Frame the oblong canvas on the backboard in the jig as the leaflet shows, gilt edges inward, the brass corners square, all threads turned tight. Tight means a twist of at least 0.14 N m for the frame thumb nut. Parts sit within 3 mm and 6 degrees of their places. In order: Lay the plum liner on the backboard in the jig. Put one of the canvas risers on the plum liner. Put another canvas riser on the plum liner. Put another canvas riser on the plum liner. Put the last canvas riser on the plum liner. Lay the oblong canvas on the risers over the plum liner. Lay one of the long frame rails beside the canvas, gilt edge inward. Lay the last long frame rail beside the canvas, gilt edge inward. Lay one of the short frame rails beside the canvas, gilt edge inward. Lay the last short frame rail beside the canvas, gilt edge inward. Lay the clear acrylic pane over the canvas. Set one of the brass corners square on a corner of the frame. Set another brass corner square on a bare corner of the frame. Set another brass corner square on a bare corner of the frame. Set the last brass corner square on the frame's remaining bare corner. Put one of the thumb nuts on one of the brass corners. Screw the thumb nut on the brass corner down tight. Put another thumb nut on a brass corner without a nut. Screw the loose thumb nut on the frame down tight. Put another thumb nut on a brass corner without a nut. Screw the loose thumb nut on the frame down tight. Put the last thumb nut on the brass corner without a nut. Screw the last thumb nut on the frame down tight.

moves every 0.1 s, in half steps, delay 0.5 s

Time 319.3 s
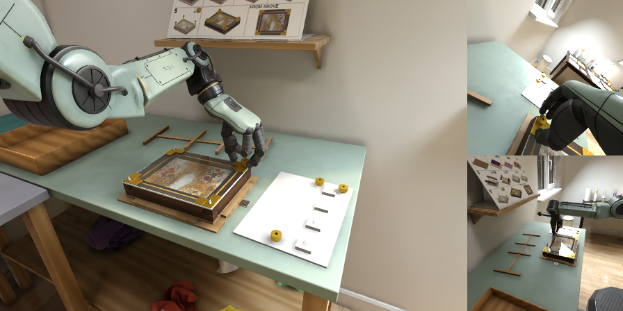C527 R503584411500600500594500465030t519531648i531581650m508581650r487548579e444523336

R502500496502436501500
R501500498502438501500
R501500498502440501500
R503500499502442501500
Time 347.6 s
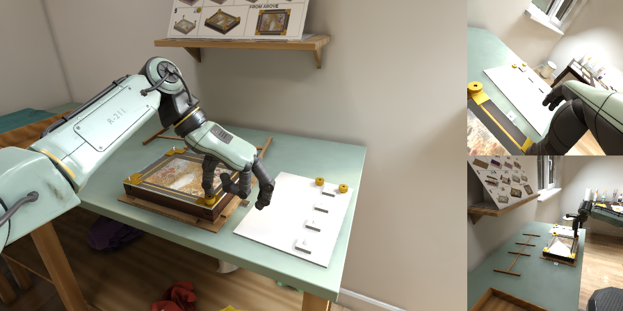C527 R499585370502600500596498472090t524499648i531608650m508608650r487549580e432539297

R473504482t485499500
R472504493t482491500
R473506504t480484499
R479506516t484479498
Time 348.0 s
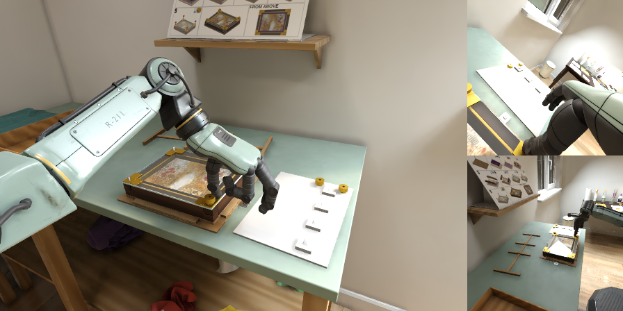C527 R500584367502600501595498470079t534509649i531608650m508608650r487549580e431540294

R485504526t492475498
R498502526t499481498
R511500519t504490499
R520500510t510502502
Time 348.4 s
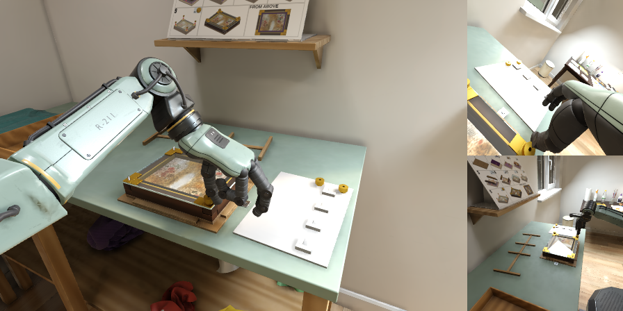C527 R496584365502600500595498470066t515523648i531608650m508608650r487549580e430540293

R523500503t512508503
R521500495t511512503
R520500488t507514502
R515500479t502516501
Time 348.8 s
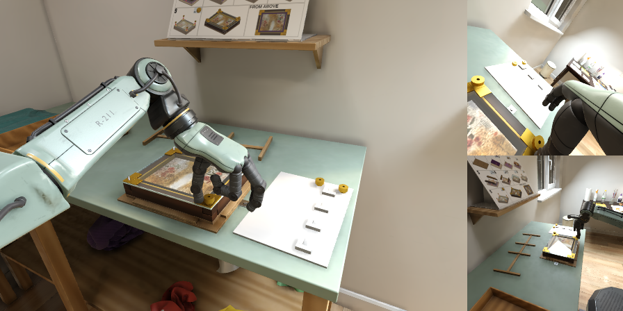C527 R494585370502600499596498472091t507497646i531608650m508608650r487549580e430540295

R509502473t498516501
R496502471t493512500
R488500476t491506500
R488502485t490500500
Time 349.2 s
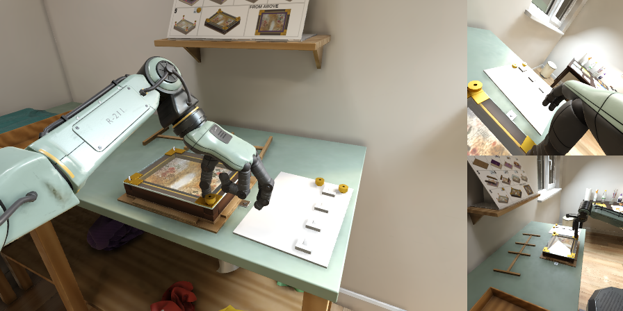C527 R498584371502600500596498472093t522495648i531608650m508608650r487549580e432539297

Rt491495500
Rt493492500
R498502499t495490499
Rt498489499
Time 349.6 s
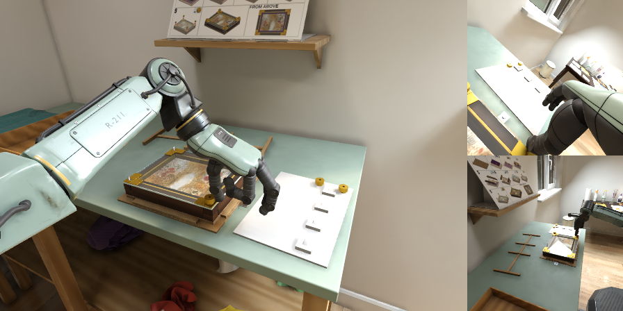C527 R500584366502600500596498471073t525516649i531608650m508608650r487549580e431540294

Rt500488499
Rt501488499
R490500502t502488499
R482500500t504489499
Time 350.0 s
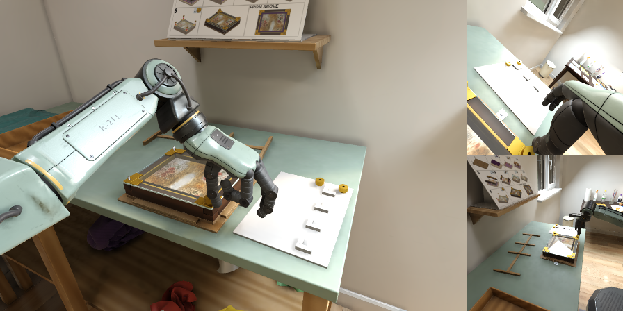C527 R499584365502600500596498471074t517514649i531608650m508608650r487549580e430540293

R476500504t505489500
R474500512t507490500
R482500518t507493500
R491500522t507497500
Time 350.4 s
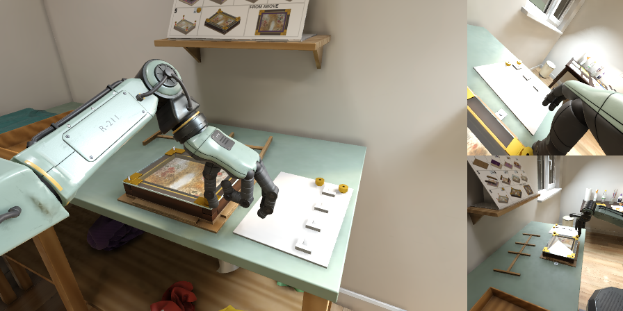C527 R499584364502600500596498472080t514508648i531608650m508608650r487549580e430540292

R500500522t504501500
R508500520t502504501
R515500514t498507501
R519500507
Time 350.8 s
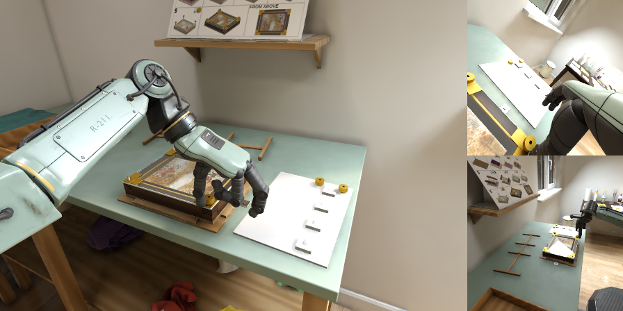C527 R494584366502600500596498472091t519497648i531608650m508608650r487549580e430540292

R521500497t497507500
R521500490t497507500
R516500481t496508500
R510500476t494508500
